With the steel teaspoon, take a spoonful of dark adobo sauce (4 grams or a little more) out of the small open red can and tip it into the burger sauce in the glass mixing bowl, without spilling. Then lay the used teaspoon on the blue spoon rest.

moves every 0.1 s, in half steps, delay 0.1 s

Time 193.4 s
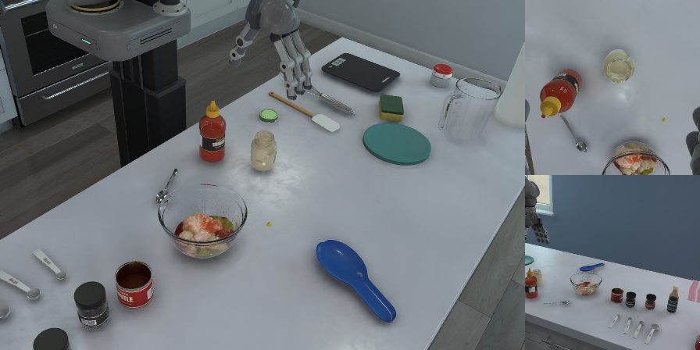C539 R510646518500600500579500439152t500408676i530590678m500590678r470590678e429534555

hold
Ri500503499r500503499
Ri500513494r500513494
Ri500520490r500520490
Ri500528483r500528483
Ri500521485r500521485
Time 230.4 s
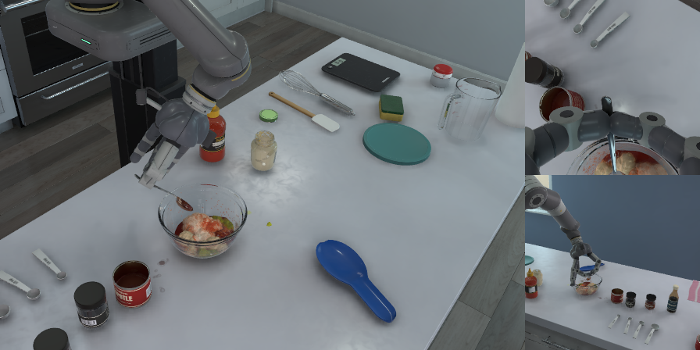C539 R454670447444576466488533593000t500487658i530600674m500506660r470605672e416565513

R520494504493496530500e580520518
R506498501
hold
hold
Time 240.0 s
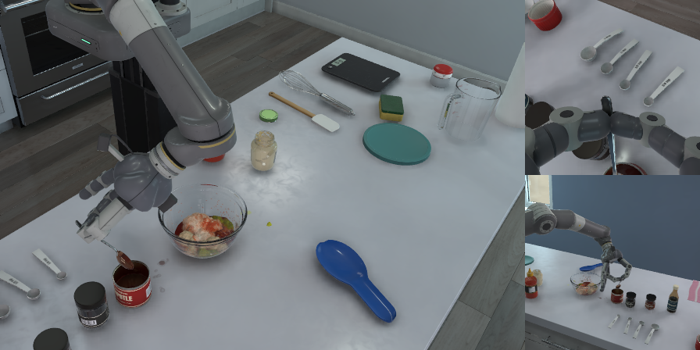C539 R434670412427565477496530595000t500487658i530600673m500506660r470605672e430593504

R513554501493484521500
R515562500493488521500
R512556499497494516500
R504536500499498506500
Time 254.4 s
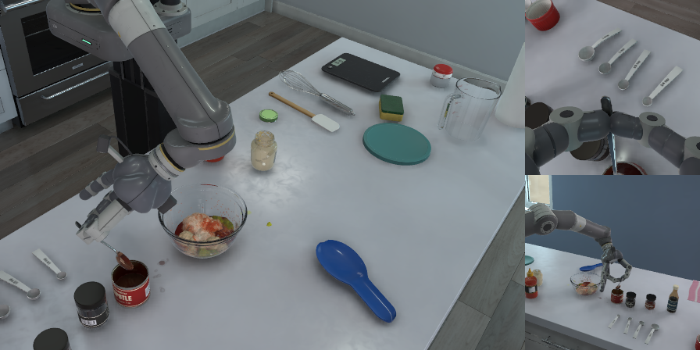C539 R433670412427565478497529596000t500487658i530600673m500506660r470605672e429593503

R503504499497498503500
R510528498494490513500
R515552500493484521500
R517562501493488521500
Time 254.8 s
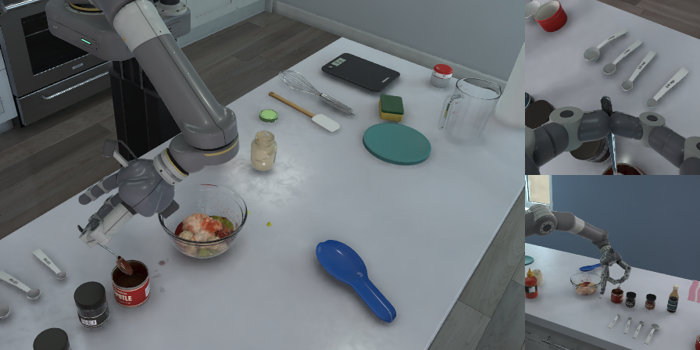C539 R434674412425559472490531594000t500487658i530600673m500506660r470605672e430594504

R513558499497494516500
R504536500499498506500
R497514501501502494500
R488520501506514461500
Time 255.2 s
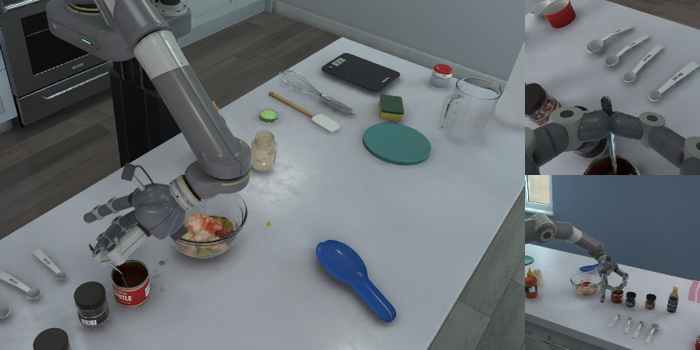C539 R436684412421552468484532593000t500487658i530600673m500506660r470605672e437605504

R479534502514526434500
R468518499513522427500
R464494502507510431500e355408490
R464482506503506434500e360408505
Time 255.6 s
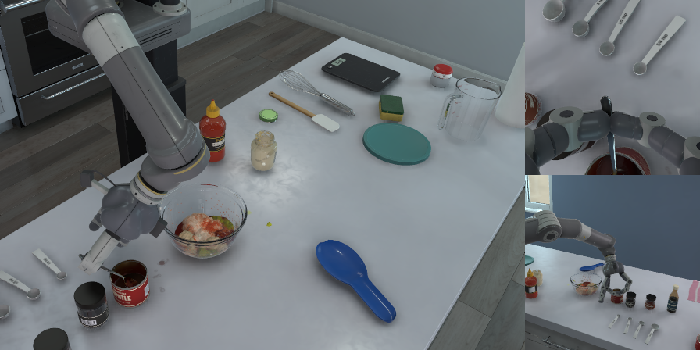C539 R432690412448584483511526596000t500487658i530600673m500506660r470605672e419598499

R466486507502504437500
R472504503500502432500e350460517
R477522503498500427500e352480522
R481520503495500432500e374496523
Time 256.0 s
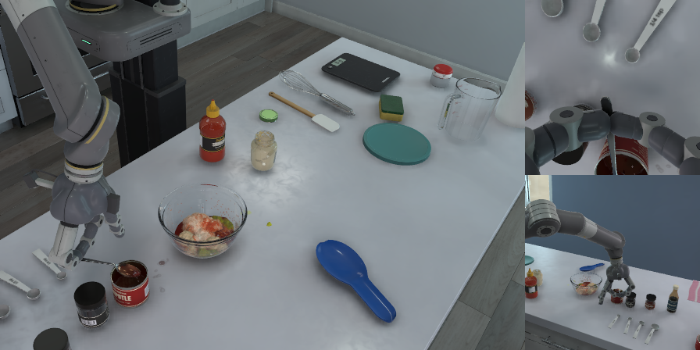C539 R427690413492598484524518595000t500487658i530600673m500506660r470605672e389583502

R491498500496500459500e424498519
R498484499e468494512
R504488502e492496503
hold
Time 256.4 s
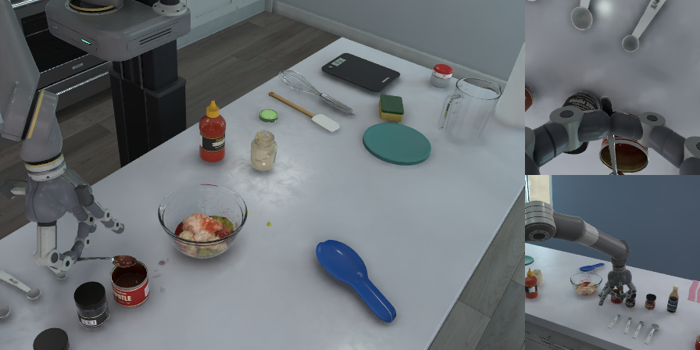C539 R426689413516597482528514595000t500487658i530600673m500506660r470605672e373581505

R497500501501500498500
hold
hold
hold
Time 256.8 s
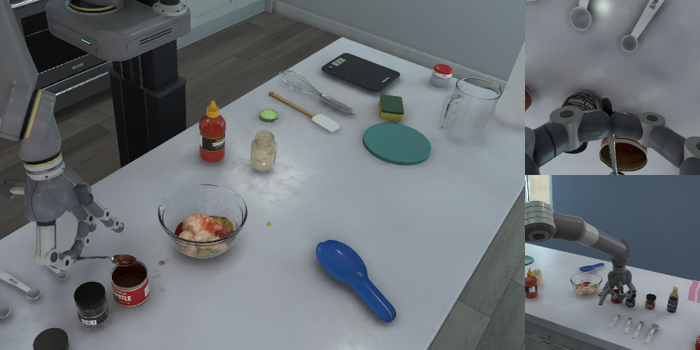C539 R425689413516597482528513595000t500487658i530600673m500506660r470605672e372581505

hold
R500506500
R500524500
R500530500
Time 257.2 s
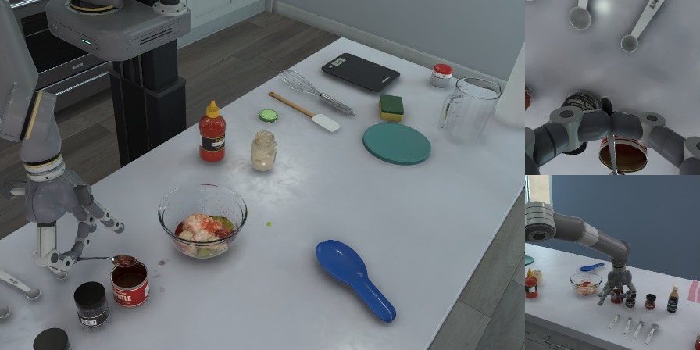C539 R425691413516597482528513595000t500487658i530600673m500506660r470605672e372582505

R500498500
R499470502
R499474502
hold
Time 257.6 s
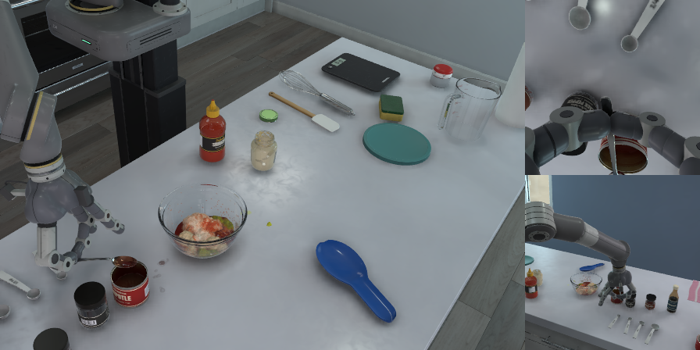C539 R425690413516597482528513595000t500487658i530600673m500506660r470605672e372582505

hold
R500500500
hold
hold
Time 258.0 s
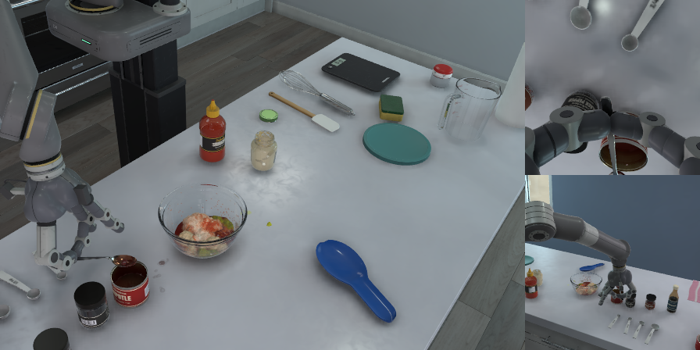C539 R425689413516597482528513595000t500487658i530600673m500506660r470605672e372581505

hold
R513492521504498500500
R529482543508498501500
R544466563506496505500
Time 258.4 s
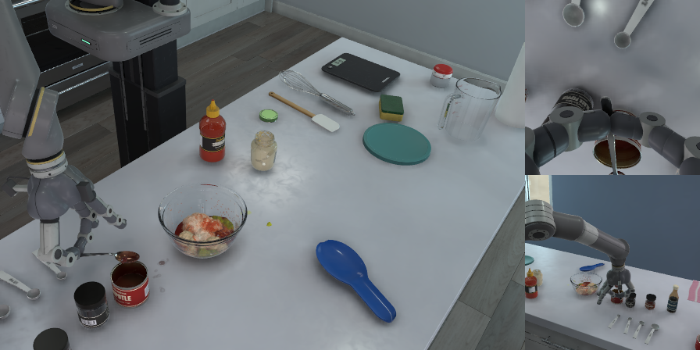C539 R427688416516597484527511596000t500487658i530600673m500506660r470605672e373581506

R555458579505494509500
R559464588503492512500
R563476589499492517500
R557478578492492532500e578440526
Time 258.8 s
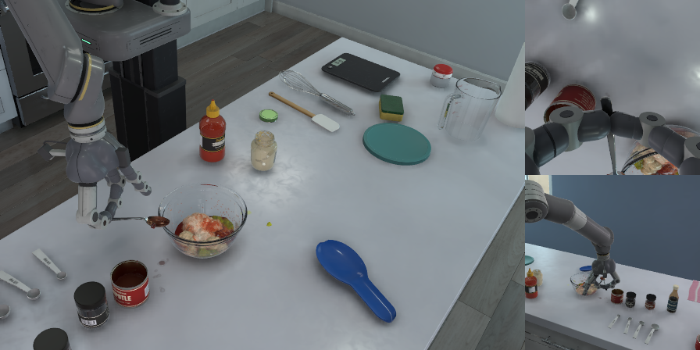C539 R439681434510599487522511597000t500487658i530600673m500506660r470605672e378568511

R549472563488492547500e608448524
R540466542485492559500e621474514
R534466522483492567500e621508499
R534468508482490571500e623534489
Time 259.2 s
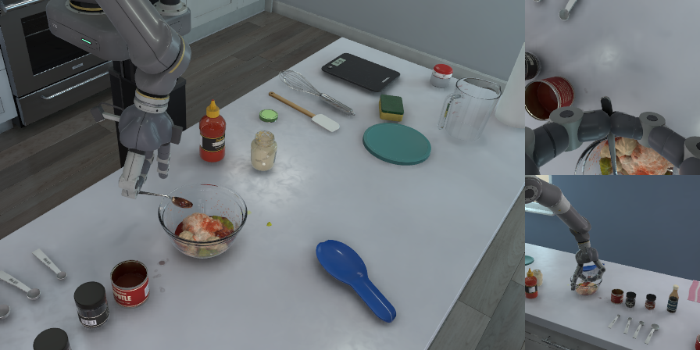C539 R448675446475594477508526596000t500487658i530600673m500506660r470605672e399557516

R538474508484488571500e628552489
R542480510486490562500e625552499
R538488508489492550500e613544511
R522494505492494532500
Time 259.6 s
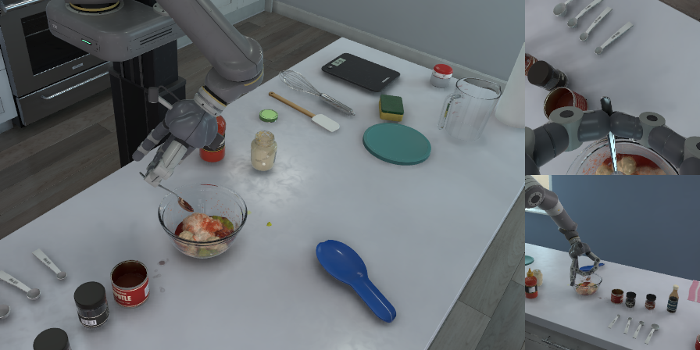C539 R456669447439570464485535592000t500487658i530600673m500506660r470605672e424565515

hold
hold
R500500500
R502500501499500502500
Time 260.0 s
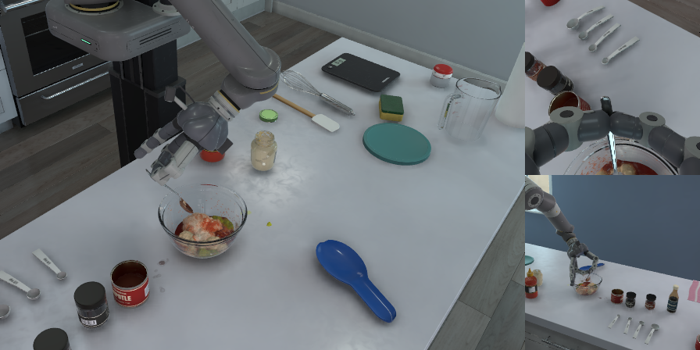C539 R457668447433563461480535591000t500487658i530600673m500506660r470605672e433569516

hold
hold
hold
hold
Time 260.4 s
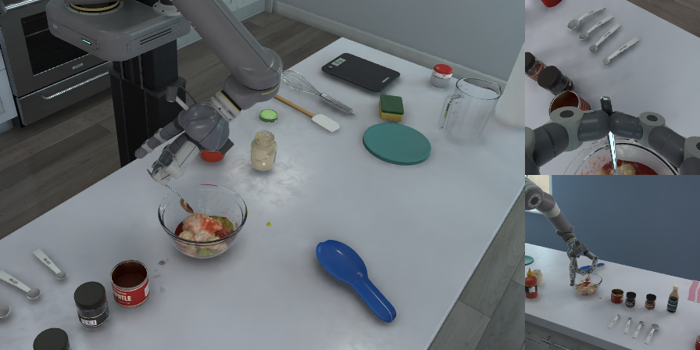C539 R457668447433563461480536591000t500487658i530600673m500506660r470605672e434569516

hold
R470490478504506482500
R441480452506512466500
R419480422509516469500e405490473
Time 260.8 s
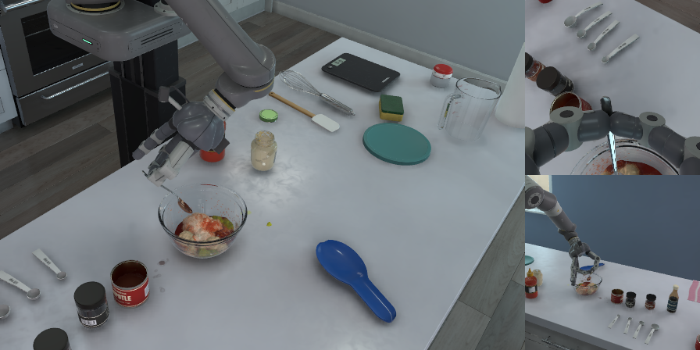C539 R454667444437569464486536592000t500487658i530600673m500506660r470605672e430568515

R418490404511518481500e438524466
R435502399507516499500e487554466
R448510405505512513500
R463518420503506523500
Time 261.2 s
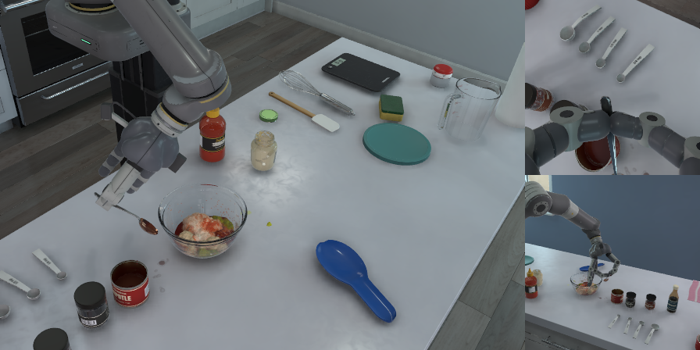C539 R438666424439576477501530595000t500487658i530600673m500506660r470605672e418572509

R479522434498500530500
R493518457495496526500
R499508482
hold
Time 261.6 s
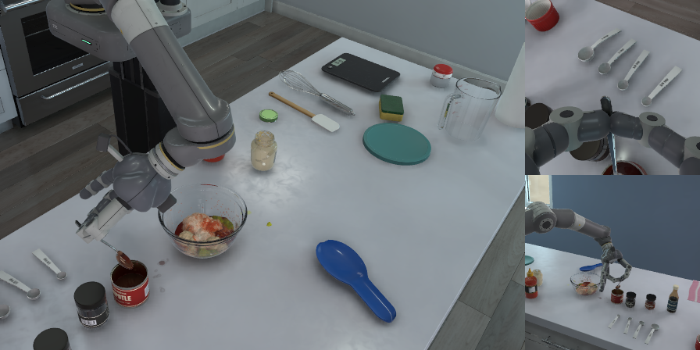C539 R433670412427564478497529596000t500487658i530600673m500506660r470605672e430591504

hold
R502504501498498504500
R509528500495492511500
R513554499492484518500
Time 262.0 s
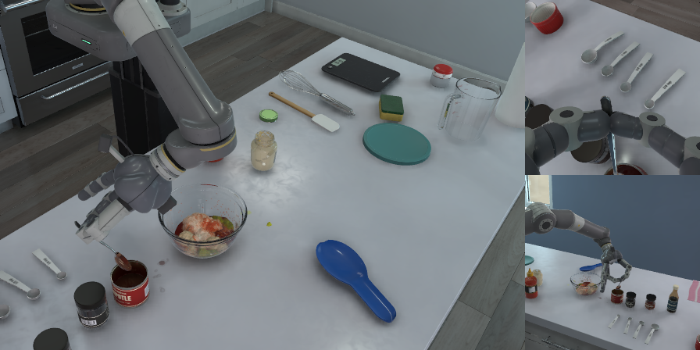C539 R433671412426562475494531595000t500487658i530600673m500506660r470605672e431592505

R513562499494488519500
R513556501498494514500
R506534501
R497516501501502494500
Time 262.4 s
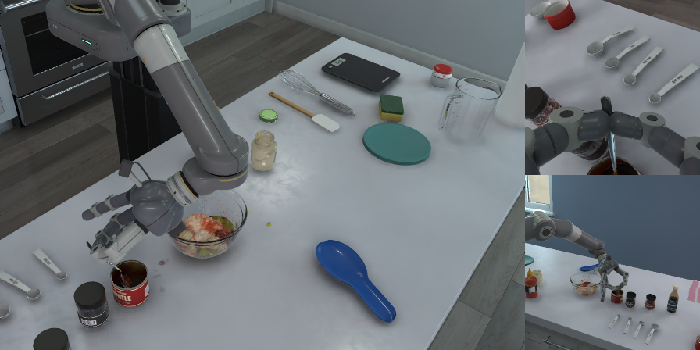C539 R436683412421552468484532593000t500487658i530600673m500506660r470605672e438602505

R488520501507516464500e445488480
R479534502514526434500
R469518497512520429500e380434475
R467494501505510434500e371410491
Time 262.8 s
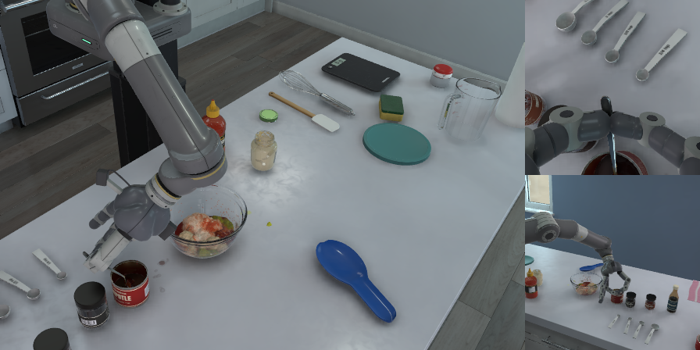C539 R433690412438576481506528596000t500487658i530600673m500506660r470605672e427601501

R468484508503506438500
R466486507503504440500
R469498501502502437500e355462512
R478514501501500435500e357488515
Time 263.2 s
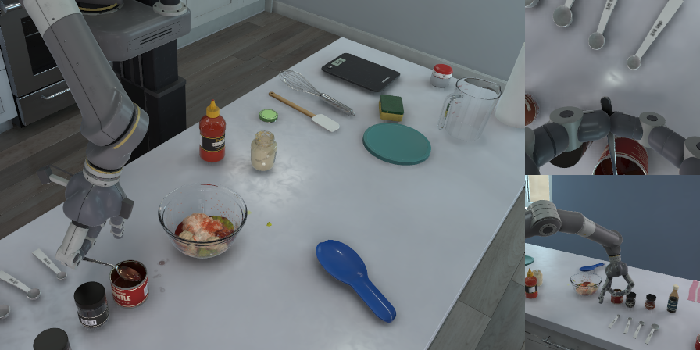C539 R427688413476596485521520596000t500487658i530600673m500506660r470605672e399585501

R483524503500500432500e356520515
R488512501499500449500e388526516
R493490501500500476500
R502482501
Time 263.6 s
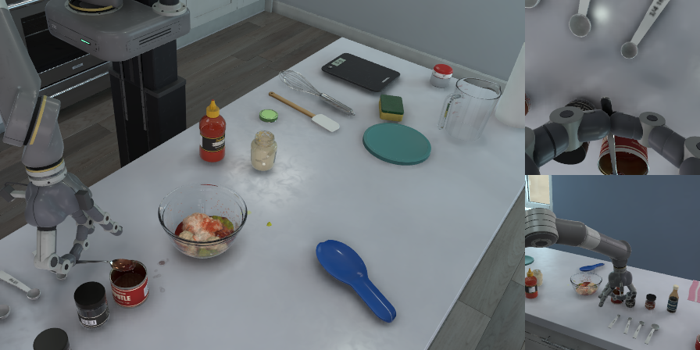C539 R424691413514598484528511595000t500487658i530600673m500506660r470605672e372586504

R504492502500500496500
hold
hold
hold
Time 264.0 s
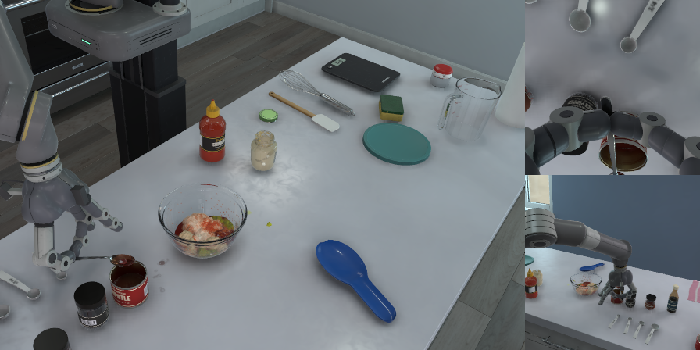C539 R425689413517597484528511595000t500487658i530600673m500506660r470605672e369586505

hold
hold
hold
R500512500
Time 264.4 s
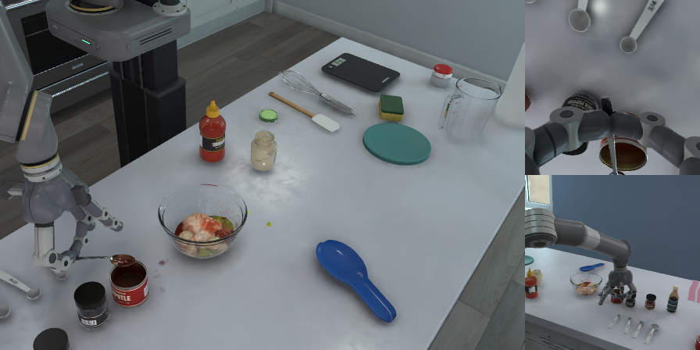C539 R425689413517597484528511595000t500487658i530600673m500506660r470605672e369586505

R500532500
R500522500
R500482500
R499466502
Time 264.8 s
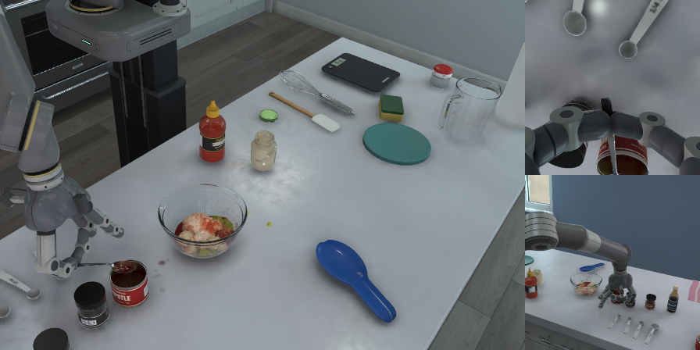C539 R425693413517597485528510595000t500487658i530600673m500506660r470605672e369588504

hold
R500498500
hold
hold
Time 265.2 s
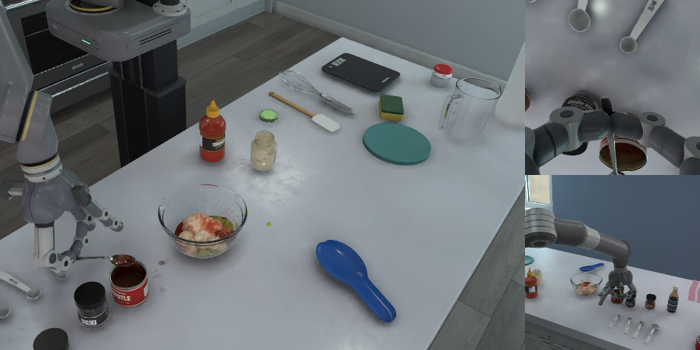C539 R425690413517597484528511595000t500487658i530600673m500506660r470605672e369586505

hold
hold
hold
R513492521504498502500
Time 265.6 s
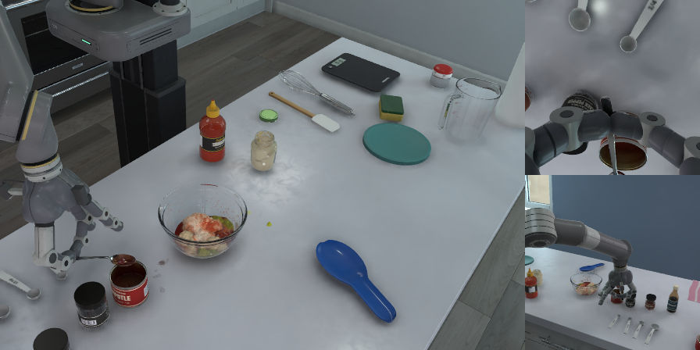C539 R425689413517597484528511595000t500487658i530600673m500506660r470605672e369586505

R527482543507498503500
R544466563508496506500
R555458579508494508500
R562466587503492512500
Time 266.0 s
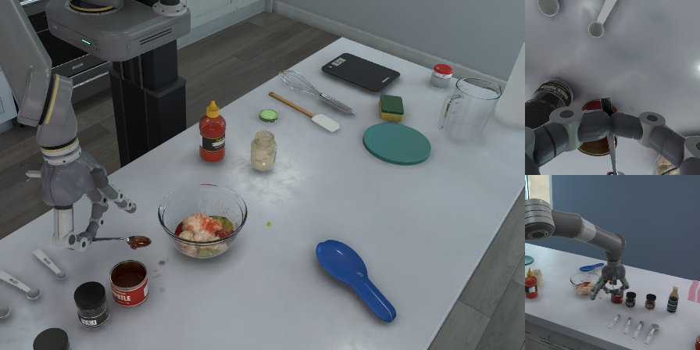C539 R432684424514598489525507597000t500487658i530600673m500506660r470605672e371580507

R566476588498492519500e542438523
R561476580492492534500
R551468567486490551500e614442520
R542464543483490563500e626472508
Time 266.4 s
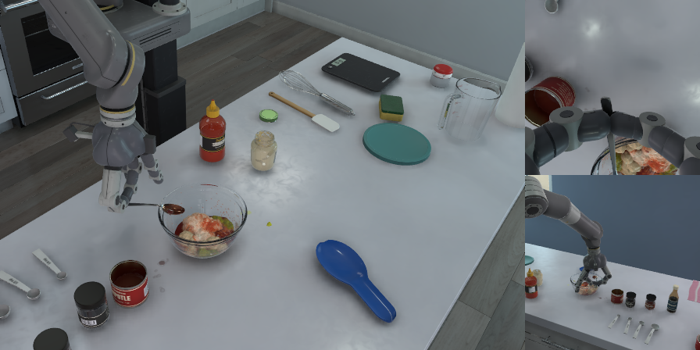C539 R445678442495599485517515597000t500487658i530600673m500506660r470605672e382565512

R535466520483492569500e628508493
R535470509484492571500e635534488
R542476510484490570500e639548492
R542482510487490560500e632546504
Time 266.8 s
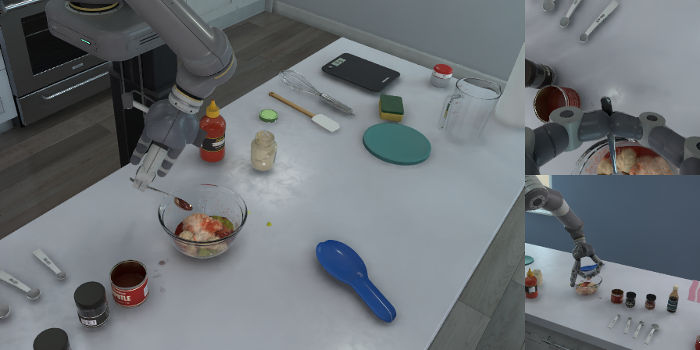C539 R452671446451582471497531595000t500487658i530600673m500506660r470605672e409564512

R534488508490490546500e612536515
R518494504494494528500e569522513
hold
hold
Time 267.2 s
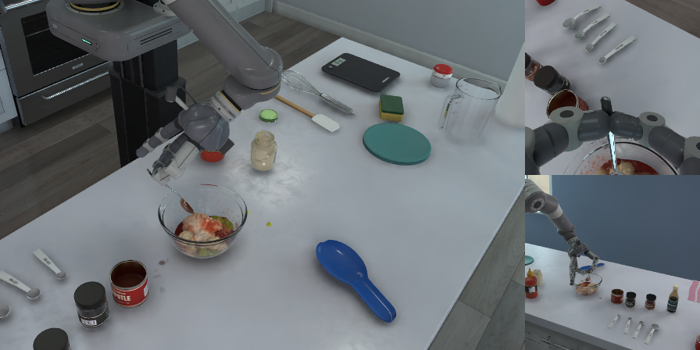C539 R458668448432564464482534592000t500487658i530600673m500506660r470605672e431571513

hold
hold
hold
hold
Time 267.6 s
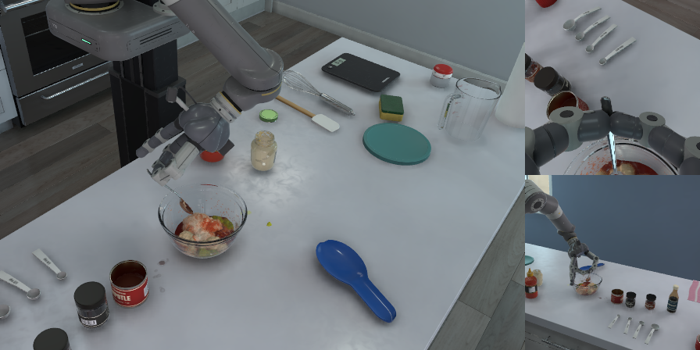C539 R457668447432563464482534592000t500487657i530600673m500506660r470605672e431572513

R499500502
hold
hold
hold
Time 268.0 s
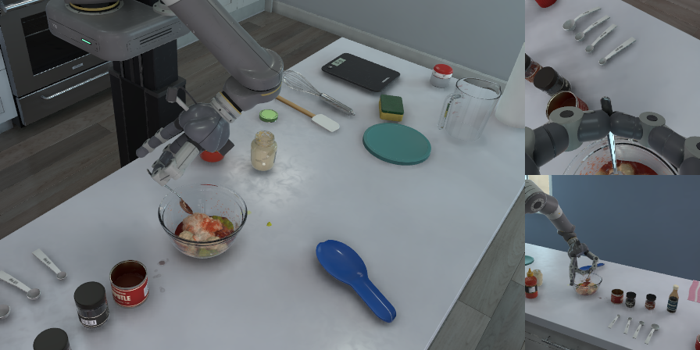C539 R457668448432563464482534592000t500487657i530600673m500506660r470605672e431572513

hold
R470490480503506484500
R440480453506512468500
R416480423508516468500e401492476
